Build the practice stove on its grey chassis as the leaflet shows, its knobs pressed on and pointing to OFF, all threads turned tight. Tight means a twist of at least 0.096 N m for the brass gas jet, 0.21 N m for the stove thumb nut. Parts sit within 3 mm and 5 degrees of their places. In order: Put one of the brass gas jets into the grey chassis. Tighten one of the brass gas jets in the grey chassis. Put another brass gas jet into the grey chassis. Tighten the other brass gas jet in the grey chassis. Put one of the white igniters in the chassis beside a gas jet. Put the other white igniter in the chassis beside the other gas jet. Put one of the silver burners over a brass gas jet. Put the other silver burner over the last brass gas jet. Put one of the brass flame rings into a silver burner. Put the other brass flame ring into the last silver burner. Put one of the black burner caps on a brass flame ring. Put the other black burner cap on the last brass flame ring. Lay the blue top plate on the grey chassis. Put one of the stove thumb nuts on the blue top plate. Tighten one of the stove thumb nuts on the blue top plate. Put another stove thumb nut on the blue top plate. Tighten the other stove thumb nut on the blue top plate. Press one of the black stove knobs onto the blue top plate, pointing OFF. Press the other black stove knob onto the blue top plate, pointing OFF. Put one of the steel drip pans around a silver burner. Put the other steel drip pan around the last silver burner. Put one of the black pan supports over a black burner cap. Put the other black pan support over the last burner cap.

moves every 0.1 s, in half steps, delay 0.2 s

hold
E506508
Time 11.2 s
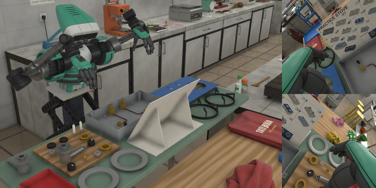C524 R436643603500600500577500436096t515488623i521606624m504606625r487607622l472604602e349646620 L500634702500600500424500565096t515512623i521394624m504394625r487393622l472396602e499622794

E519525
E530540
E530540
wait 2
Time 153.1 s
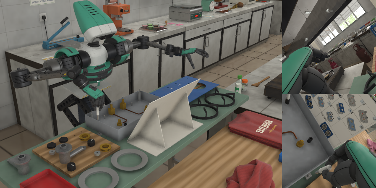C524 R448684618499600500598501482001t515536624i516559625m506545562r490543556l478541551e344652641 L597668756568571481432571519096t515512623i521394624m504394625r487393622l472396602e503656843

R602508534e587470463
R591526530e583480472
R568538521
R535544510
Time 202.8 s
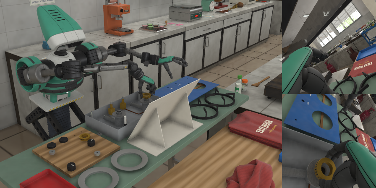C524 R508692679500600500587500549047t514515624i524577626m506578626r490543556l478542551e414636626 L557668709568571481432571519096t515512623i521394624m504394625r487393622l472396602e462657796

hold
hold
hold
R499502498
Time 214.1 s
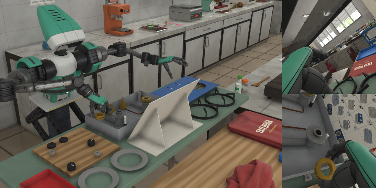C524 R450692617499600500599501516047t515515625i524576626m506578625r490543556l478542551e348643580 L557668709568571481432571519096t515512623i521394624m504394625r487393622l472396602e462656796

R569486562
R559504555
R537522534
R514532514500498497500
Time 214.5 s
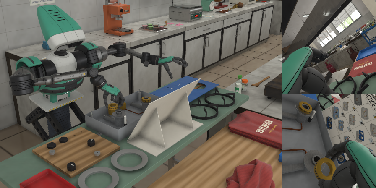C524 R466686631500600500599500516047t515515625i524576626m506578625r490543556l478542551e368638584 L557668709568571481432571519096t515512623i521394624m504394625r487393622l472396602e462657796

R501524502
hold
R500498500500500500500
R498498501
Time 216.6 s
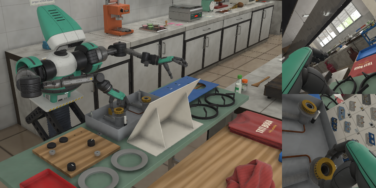C524 R471695636500600500598500517047t515515625i524576626m506578625r490543556l478542551e375642585 L557668709568571481432571519096t515512623i521394624m504394625r487393622l472396602e462657796

R498504501
R500506500e501496502
R500508500
R498506501
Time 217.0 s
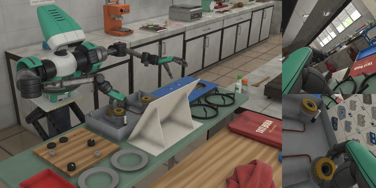C524 R471696636500600500598500517047t515515625i524576626m506578625r490543556l478542551e375642585 L557668709568571481432571519096t515512623i521394624m504394625r487393622l472396602e462657796

R498504501
hold
hold
Rt500508499i500496499m500496499
Rt500499500i500499500m500499500
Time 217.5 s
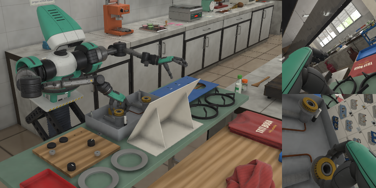C524 R471698636500600500599500517048t515515624i524577625m506578625r490543556l478542551e375642585 L557668709568571481432571519096t515512623i521394624m504394625r487393622l472396602e462656796

Ri500501500m500501500
Rt500499500i500502500m500502500
Rt500498500i500502500m500502500
Rt500498500i500503500m500503500
Rt500493500i500509500m500509500r500498504l501498502
Rt500493500i500510500m500512500r500499503l500499503
Rm500511500r500498507l501498506
Rm500502500r500499504l500500504
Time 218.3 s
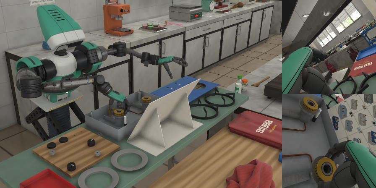C524 R471698636500600500598500517062t515508625i524585626m506586625r490542558l478541552e375642585 L557668709568571481432571519096t515512623i521394624m504394625r487393622l472396602e462656796

Rm500497500r500500504l500500502
Ri499500500r500500502l500500502
Rr500500502
Rr500500502
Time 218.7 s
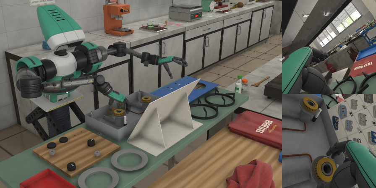C524 R471698636500600500599500517070t515505625i524589626m506590625r490541563l478540557e375642585 L557668709568571481432571519096t515512623i521394624m504394625r487393622l472396602e462656796

Rr500500501l501500501
R500492500r500499501
R500478500r500499501
R499464498l500499501
R496458498
R480460486
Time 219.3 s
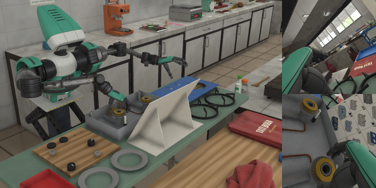C524 R471696636500600500598500517069t515505625i523589626m506589625r490540566l479540559e375641585 L557668709568571481432571519096t515512623i521394624m504394625r487393622l472396602e462656796

R453466466
R429480450e414496476
R414498439e400508478
R409512436e392514484
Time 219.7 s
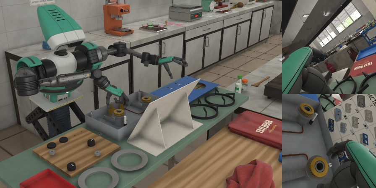C524 R468689634501600500598499517069t515505625i523589626m506589625r490540566l478539560e369639584 L557668709568571481432571519096t515512623i521394624m504394625r487393622l472396602e462656796

R407522437
R409524436
R408526434500500503500
R408526434
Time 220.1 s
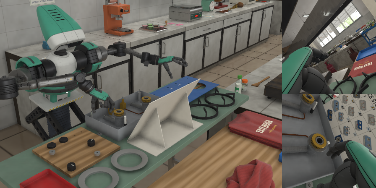C524 R450689621501600500599499517069t515505625i523589626m506589625r490540566l478539560e346642580 L557668709568571481432571519096t515512623i521394624m504394625r487393622l472396602e462656796

R409526436
R409524436
R409524436
R409526436
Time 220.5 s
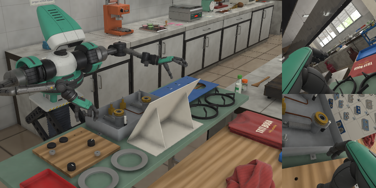C524 R431694608501600500599499517069t515505625i523589626m506589625r490540566l478539560e322649584 L557668709568571481432571519096t515512623i521394624m504394625r487393622l472396602e462656796

R409526436
R410524437e432516555
R413524437e440516550
R425522446e455514543
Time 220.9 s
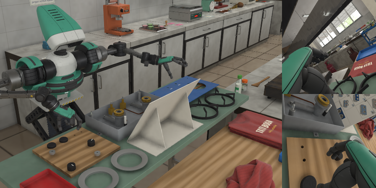C524 R412700594501600500599499517069t515505625i523589626m506589625r490540566l478539560e303653595 L557668709568571481432571519096t515512623i521394624m504394625r487393622l472396602e462656796

R441514458e467510533
R462510474
hold
hold
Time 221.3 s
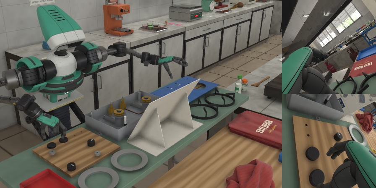C524 R395704582501600500599499517069t515505625i523589626m506589625r490540566l478539560e292656605 L557668709568571481432571519096t515512623i521394624m504394625r487393622l472396602e462657796

hold
R500498500
R498508501t500504500i500496500m500495500
R500524503500502503500
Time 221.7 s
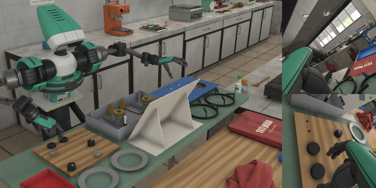C524 R392705580500600500599500517069t515505625i523589626m506589625r490540566l478539560e292656605 L557668709568571481432571519096t515512623i521394624m504394625r487393622l472396602e462656796

R501534504t500504500i500496500m500496500
R500532503i500499500
R498528501t500507500i500497500m500496500r500500498l501501498
R498526501t500501500i501500500m500499500r500501500l501500500
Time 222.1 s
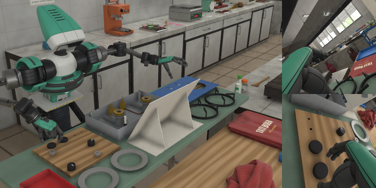C524 R392709580499600500599501517062t515508625i523586626m506585625r490540566l478539560e292656605 L556668709568571481432571519096t515512623i521394624m504394625r487393622l472396602e462656796

R500520500t500506500i500496500m500497500r500500499l500500499
R500510500t500498500i500499500m500502500r500500501l500500501
hold
Ri500501500
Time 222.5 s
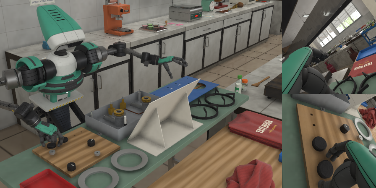C524 R392715581499600500599501516055t515512625i524583626m506581625r490540565l479539559e292655605 L557668709568571481432571519096t515512623i521394624m504394625r487393622l472396602e462656796

Rm500503500
Rt500505500i500495500m500496500
Rt500505500i500495500
hold
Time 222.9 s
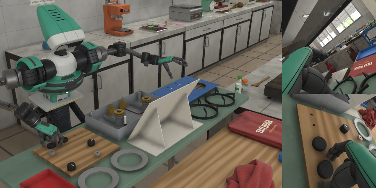C524 R392715581500600500599500516057t515511625i524583625m506582625r490540566l479539560e292655605 L556668709568571481432571519096t515512623i521394624m504394625r487393622l472396602e462656796

Rt500504500i500495500m500495500
Rt500504500m500495500
Rt500504500i500495500m500495500
Rt500504500i500495500m500496500
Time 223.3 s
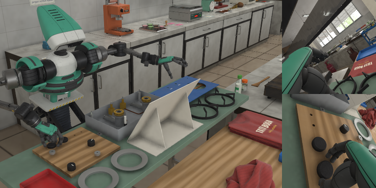C524 R392715581500600500599500516049t515516625i524582626m506577625r490540566l479539560e292655605 L557668709568571481432571519096t515512623i521394624m504394625r487393622l472396602e462656796

Rt500504500m500496500
Rt500499500i500495500m500501500
Ri499495500m500501500
Ri499494500
hold
Ri500494500
Ri500494500
Ri500493500
Ri500492499
Ri500492499
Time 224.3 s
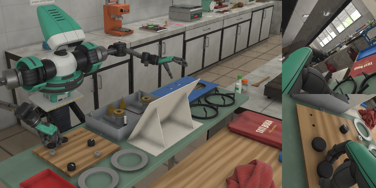C524 R392715581500600500599500516043t515517625i524576626m506574625r490540566l479539560e292655605 L557668709568571481432571519096t515512623i521394624m504394625r487393622l472396602e462656796

Rt500502499i500497499
Rt500507499i499496499m500497499r500500499l500500499
Rt501512498i499494499m500495499r500500497l500500497
Rt501514498i499491499m500494499l501500497
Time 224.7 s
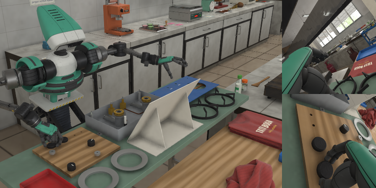C524 R392715581500600500599500516041t515517624i524572626m506573625r490540566l479539560e292655605 L557668709568571481432571519096t515512623i521394624m504394625r487393622l472396602e462656796

Rr500500497
Rm500494498r500500497l501501498
Rl501500498
Rr500500497l500500498
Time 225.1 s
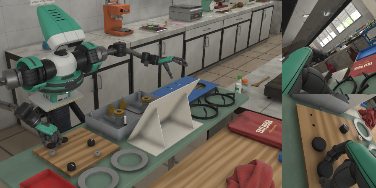C524 R392715581500600500599500516038t515520624i524572626m506572625r490540563l479539557e292655605 L557668709568571481432571519096t515512623i521394624m504394625r487393622l472396602e462656796

Rt501513498l500500498
Rr500501497l500500498
hold
Rr500501498l500501498
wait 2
R497490500r499501499l500501499
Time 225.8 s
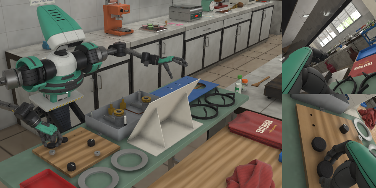C524 R392715581500600500599500516037t515519624i524572626m506572625r490541557l479540552e292655605 L557668709568571481432571519096t515512623i521394624m504394625r487393622l472396602e462656796

R498472501
R512454508
R527444519
R551442535
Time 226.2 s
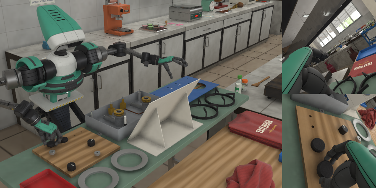C524 R392712580499600500599501516037t515519624i525572626m506571625r490542556l478541551e292655605 L557668709568571481432571519096t515512623i521394624m504394625r487393622l472396602e462656796

R573446549
R586454558
R590460563
R591466564
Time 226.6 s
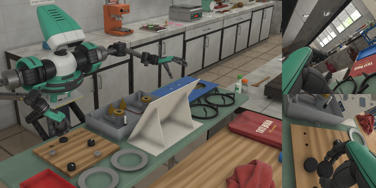C524 R404700589499600500599501516037t515519624i525571626m506571625r490542556l478541551e297654599 L556668709568571481432571519096t515512623i521394624m504394625r487393622l472396602e462656796

R592470566i498491498r500501499e590476445
R594472565500500497500e599470453
R593470563
R591472564
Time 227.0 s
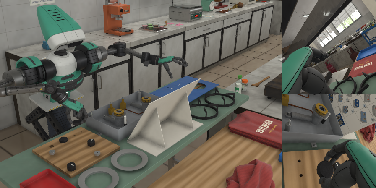C524 R423693602498600500599502517037t515519624i524571626m506571625r490542556l478541551e314650587 L557668709568571481432571519096t515512623i521394624m504394625r487393622l472396602e462656796

R592470566
R594470565e617466490
R594472565e616464501
R592476566e614470511
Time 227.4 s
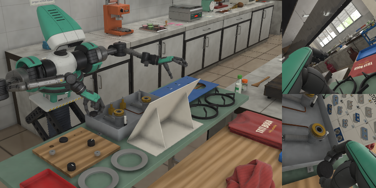C524 R440688614499600500599501517037t515519624i524571626m506571625r490543556l478541551e338644580 L557668709568571481432571519096t515512623i521394624m504394625r487393622l472396602e462656796

R591482564e611478519
R587498560e602488524
R575514552e589496527
R548530532e554506517
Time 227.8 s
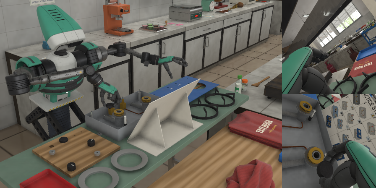C524 R462683629499600500599501517037t515519624i524571626m506571625r490543556l478541551e362637582 L557668709568571481432571519096t515512623i521394624m504394625r487393622l472396602e462656796

R519538513e524514506
R502528499e504514499
R499510498e499504498
R499500498
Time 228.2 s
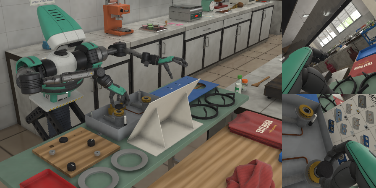C524 R471689636499600500599501516037t515519624i524571626m506571625r490543556l478541551e375638586 L557668709568571481432571519096t515512623i521394624m504394625r487393622l472396602e462656796

hold
hold
R501504502
R500510503
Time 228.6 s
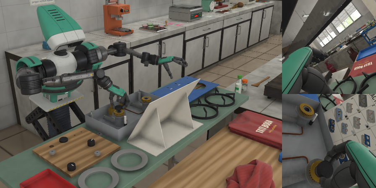C524 R471690635499600500599501516037t515519624i524571626m506571625r490543556l478541551e375638586 L557668709568571481432571519096t515512623i521394624m504394625r487393622l472396602e462656796

R500510503
hold
hold
hold
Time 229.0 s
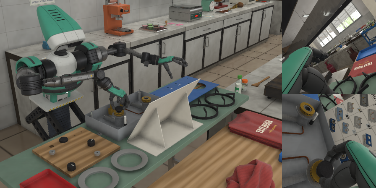C524 R471692636499600500599501516037t515519624i524571626m506571625r490543556l478541551e375639586 L557668709568571481432571519096t515512623i521394624m504394625r487393622l472396602e462656796

R498502501
R498504504
R500504503
R501504502
R498504501
R496502501
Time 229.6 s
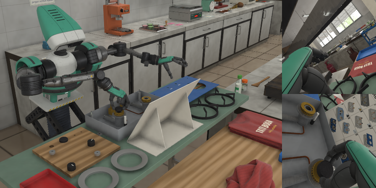C524 R471692636499600500599501516037t515519624i524571626m506571625r490543556l478541551e376639586 L557668709568571481432571519096t515512623i521394624m504394625r487393622l472396602e462656796

R497504500
R502504499
R502504499
R498502501
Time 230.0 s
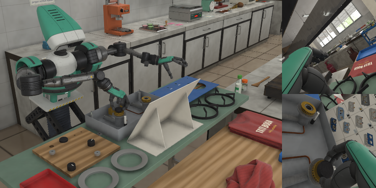C524 R471693636499600500599501516037t515519624i524571626m506571625r490543556l478541551e376640586 L557668709568571481432571519096t515512623i521394624m504394625r487393622l472396602e462656796

R498504501
R498506501
hold
R498502501
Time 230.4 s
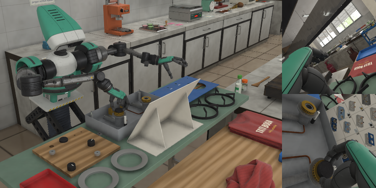C524 R471694636499600500599501516037t515519624i524571626m506571625r490543556l478541551e376640586 L557668709568571481432571519096t515512623i521394624m504394625r487393622l472396602e462656796

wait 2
Rt501507499i500496499m500498499
Rt501500500i500499500m500499500
Rt500499500i500501500m500501500
Rt500499500i500502500m500502500
Rt500498500i500502500m500503500
